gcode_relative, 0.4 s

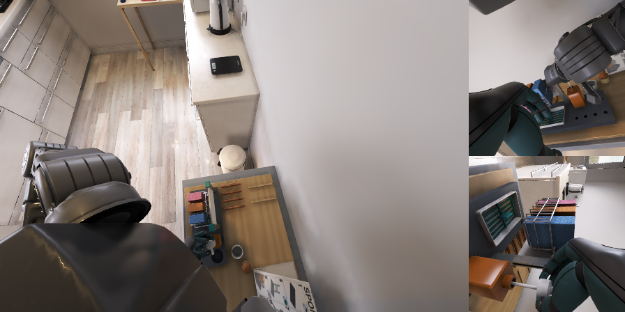R 73 44 185, 68 -47 -56, 59 81 4, 24, tips 14 26 124, 23 65 126, 6 65 125, -10 43 56. L -149 163 243, 19 -9 -98, -97 11 -20, 52, tips 15 -13 125, 23 -81 126, 7 -80 125, -10 -40 66. Base. Camera 197 45 888, 25 30 -92, 77 -64 0

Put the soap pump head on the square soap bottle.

T1 G91 G1 X-1.6 Y0.0 Z-9.8 A-0.2 B-2.1 C0.0 S8.7
T2 G91 G1 X0.0 Y0.0 Z0.0 A0.0 B0.0 C0.0 S52.3
